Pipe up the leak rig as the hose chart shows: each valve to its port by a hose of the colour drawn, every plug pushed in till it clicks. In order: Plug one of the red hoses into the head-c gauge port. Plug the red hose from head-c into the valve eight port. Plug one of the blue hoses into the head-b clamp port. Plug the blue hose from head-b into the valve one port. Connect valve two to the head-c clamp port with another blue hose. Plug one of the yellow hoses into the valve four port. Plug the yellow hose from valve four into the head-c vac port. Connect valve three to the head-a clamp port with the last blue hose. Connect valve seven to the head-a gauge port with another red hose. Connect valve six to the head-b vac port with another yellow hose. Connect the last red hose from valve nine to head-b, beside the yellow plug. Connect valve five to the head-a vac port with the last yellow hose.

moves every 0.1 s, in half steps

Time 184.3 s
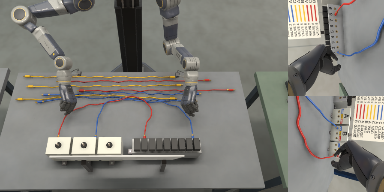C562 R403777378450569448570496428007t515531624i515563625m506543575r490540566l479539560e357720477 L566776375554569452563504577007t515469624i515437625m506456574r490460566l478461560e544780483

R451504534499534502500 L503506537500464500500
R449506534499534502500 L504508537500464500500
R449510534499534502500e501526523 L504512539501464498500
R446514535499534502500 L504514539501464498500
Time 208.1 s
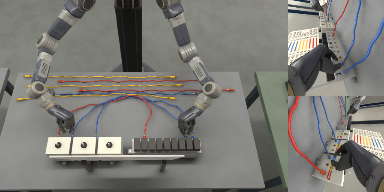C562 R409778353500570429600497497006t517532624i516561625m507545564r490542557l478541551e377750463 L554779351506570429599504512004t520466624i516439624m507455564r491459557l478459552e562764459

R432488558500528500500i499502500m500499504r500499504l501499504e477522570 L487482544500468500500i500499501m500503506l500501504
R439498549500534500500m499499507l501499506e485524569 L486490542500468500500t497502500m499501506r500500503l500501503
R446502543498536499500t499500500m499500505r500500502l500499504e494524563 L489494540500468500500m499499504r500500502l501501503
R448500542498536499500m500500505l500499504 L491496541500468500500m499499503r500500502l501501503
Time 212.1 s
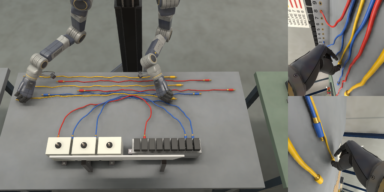C562 R336797405428568487514496401007t515531624i515563625m507543574r490541566l478539560e404778503 L540797405572568487515504599008t515469624i516437626m506456574r490460566l478461559e534781508

R502514501e516506495 L502514501
Lt501500501
R501506503t503500500 L501508503t502500501
Rt503499500
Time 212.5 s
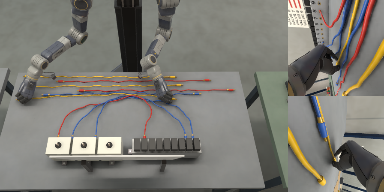C562 R336798405427567487514496401007t513532624i515564625m507543574r490541566l478539560e406778502 L540798405572568486515504599007t513469624i515437625m506456574r490460566l478461559e534781509

Ri500499500 Li500501500
Rt504499501 Lt504501500
Rt503503501i500496500 Lt503496500i500504500
Ri500495500 Lt503495500i501505500
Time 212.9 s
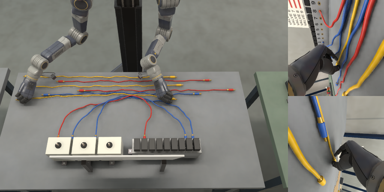C562 R336798405427567486515496401007t513531624i515563626m507543574r490541566l478539560e406778502 L540798405572567486515504599007t513469624i515437626m506456574r490460566l478461559e534781509

Rt502505500i501494500 Lt502495500i501506500
Rt502507500i501493500 Lt502494500i501507500
Ri501492499 Lt502495500i501508499
Rt502502500 Lt502499500i501507499
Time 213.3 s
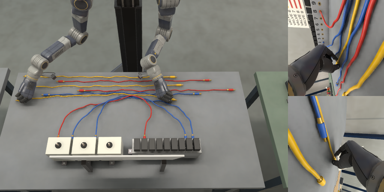C562 R337798405427567486515496401001t513535625i515560627m507543574r490541566l478539560e406778502 L540798405572567486515505599002t513465625i515440627m506456574r490460566l478461559e534781509

Rt502505498i501492497r500500499 Lt502495498i501509497m500500499
Rt502509497i502488496m500500497r500500497l500500497 Lt502491497i502513496m500500497r500500497l501499498
Rt502511496i502487495l501500497 Lt502490496i502513495
R501508504i502487496m500500497r500500497 Lt502490497i502514496m500500497r500500497l501499497
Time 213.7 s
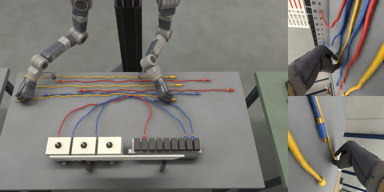C562 R336798405427567486515495401000t514537624i515560626m507544571r490540563l479539557e406778502 L540798405572567485515505599000t514463624i515441626m506456572r490460563l479460558e534781509

Rm500500497r500500497l501501498 L505508504m500500497r500500497
R507502498502500501500m500500497l501500498 L509504499503502499500m500500497l500500498
R516496489501496503500m500500497r500500497l500500498 L518496491501504496500m500500497r500500497l500500498
R532486475501492504500m500500497r500500497l500500498 L530482478500508494500
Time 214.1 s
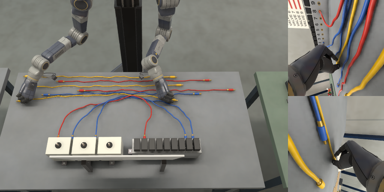C562 R338798404427567485516496401000t514536624i516558626m507544568r490540561l479540555e406778502 L541798404573567485517504598001t514465624i516442627m506456568r490460561l479460555e534781509

R546474463500490506500t502509498i502490497m500500497l500500498 L544468464499512491500t502491497i502510496m500500497r500499497l500499498
R559474454498490506500t501506499i501493498m500500497r500501498l500501498 L552466450499514491500t501494498i501507497m500500497l500499498
R570482449499490504500t501505499i501494498m500500499l500501499 L558470439497516491500t500492498i501508497
R577490448499488504500t501506498m500500501r499501501l500501501 L555474430497520491500t500490497r499499499
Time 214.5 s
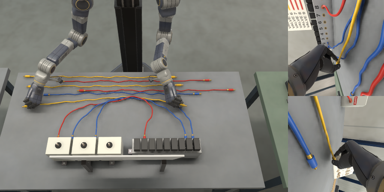C562 R352793392426564479524496403001t515535625i516558626m507544565r490541558l479541553e406778499 L553790391576560475529503596001t515465625i516442626m506456565r490459558l479459553e534782502

R580490449498484506500 L551476424497522491500t500489497i501509497
R582490451499478504500t500507498m500500502l500500502 L540478425496526492500t501488497i502511497m500499499r500499499l500499499
R578488454499472504500 L528482429496532492500m500499498r500499499
R565490463497468503500e470490494 L514484439496536494500i502512496
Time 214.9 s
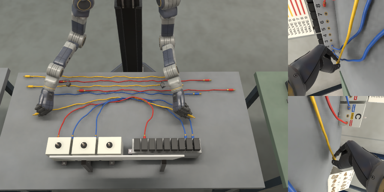C562 R369791381429561465541497409001t514535625i516559626m507544567r490541560l478541555e405778496 L561786374572555458548503587001t515464625i516442626m506455564r490458557l478458552e538781491

R552492469497464501500e460486499 L502488450495536496500t500490497r500499499l500500499
R542494476499462502500e451480501 L492490460496536499500e529494476
R537494477499462502500t500507498i501492498 L489492465498536499500
R532496479498464499500t500508498i501491498m500500499l501500499 L487494470499534497500
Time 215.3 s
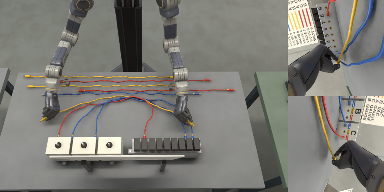C562 R379790374440559446565497424001t514535625i516559626m507544568r490541560l478541555e396774496 L559784364560553440570503572001t514465625i516442626m506455563r490457556l478458551e544780485

R532496481498462499500t501509497i502490497m500500498r500501499 L481496475498534499500t501490497i502510497
R529494482498462499500t501510497i502489497m500500497r500501498l500500498 L480496478498534499500t500491497i501509497
R529494482500462500500t501512496i502489496r500501498 L479496480498534499500
R532494481499464502500m500501498r500501498l500501498 L477498482500536500500
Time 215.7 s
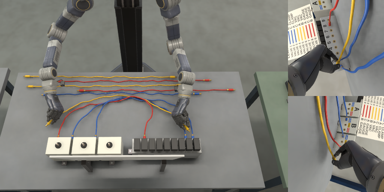C562 R386789369457559432583497445000t514536624i516558626m507544565r490542558l478541553e381765494 L553783358543552426585503552001t514465625i516442626m506455563r490457556l478458551e549778481

R536490480497464501500t501511497m500501498r500501498 L473500485500536500500t500493498i501506498m500501501r500500501l501501501
R540482480493464502500t501508498i501492498 L470500490501536503500m500501503r500501502l501501502
R546474477491464503500t501507498i501493498m500500501r500499500l501499500 L468504496503536503500r500501503l501501503
R552478475491466501500t501506498i500494498m500499503r500499502l501499502 L465516499506534502500m500500503
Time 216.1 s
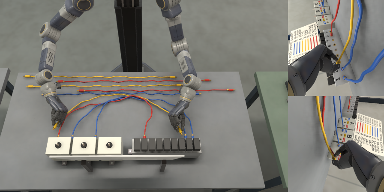C562 R395785363475555420595497469001t514536625i516558626m507545564r490542557l478541552e374758488 L546784355521554418596503528001t514465625i516442626m506456566r490458559l479459553e555775477

R556488472496470501500r500499503 L464526501509532503500
R553498467500476500500i501494498m499499503l500499502 L465520499509528503500
R547502467501482498500e507488448 L470508496506522502500
R533510471503490497500 L479502493502514501500
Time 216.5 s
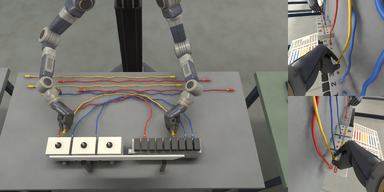C562 R407786356489555417599496485001t514535624i516559626m506544567r490542559l478540554e376756478 L538788354505558419599504509001t514465624i516442626m506456567r490458559l479460554e558772471

R518514478506494500500 L489500490500508500500
R509512486506498500500 L496500492
R503506492 L500498494
R501502496 Lt501494498m500501501r500501501l500500501
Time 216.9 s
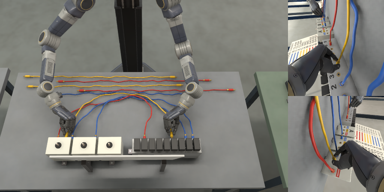C562 R408788352490558419599496486001t514535624i516559626m506544567r490542559l478540554e377755472 L537789352504558419600504507001t514465624i516442626m506456567r490458559l479460554e559771468

R500500500500500500500
hold
hold
R496496501504496499500t502507499i501492498r500500501l501500501 L503496499504502501500t501492498i501508498
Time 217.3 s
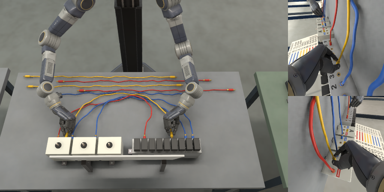C562 R408788352491558419599496486001t514535624i516559626m506544567r490542559l478540554e377755472 L537788352503558419600504507001t514465624i516442626m507457568r490459560l478460555e559771468

R490494499508494501500t502508498i501491497l501500500 L503494497508504501500m500499499r500499499l500500499
R493494496511492499500m500501499r500500499 L502494494509504499500t501491498i502509498m500499498
R497496495511492499500l500501499 L501496492509504499500r500499498l500500498
R498496493m500501498l500501499 L501496490506502500500m500500498
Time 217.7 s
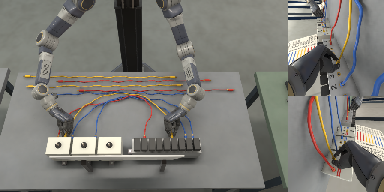C562 R407788351495564423600497492001t515535625i516558626m506544567r490542559l479541554e376751467 L537788350501564423600503504001t514464625i516442627m507456566r490458559l478460554e561768464

R499496491504498501500 L503496491
R501494492506498500500 L503496492504502501500
R500492494509496499500 L502492494508502501500
R496492492509496499500t500509497i501491497r500500499l500500499 L503492492511502499500
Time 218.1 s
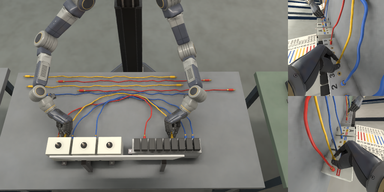C562 R407787350498568427600497494001t516535625i516558626m506545566r490542559l478541553e376748463 L537787349500567426600503503000t514464625i517442627m507456565r490458558l478460553e562765460

R499494491508496501500t499511497i501489497m500500499r500501498 L501494492508502501500t501491497i501511496l501499499
R499496489t499512496i502488496m500500498l500501498 L501496492t500489497i501512496m500500499r499499499
R499498491t499513496i502486496r500501498 L503498492t500488496i501513495m500499498r499499498
Rt501509497i502491497m500500498 Lt501486495i502514495l500499499
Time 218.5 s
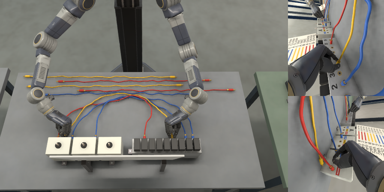C562 R406787348498570428600498495000t515541623i517552624m506545564r490543557l478542551e377745459 L537787348499570428600504502000t515464625i516442626m507455564r490457557l479459552e563763457

Rt502510496i502490496 Lt501484494i503515494
Rt500501501i500499501m500499511r500497510l501497508 L501498503500500500500i503516494m500500499
hold
Rt500502501
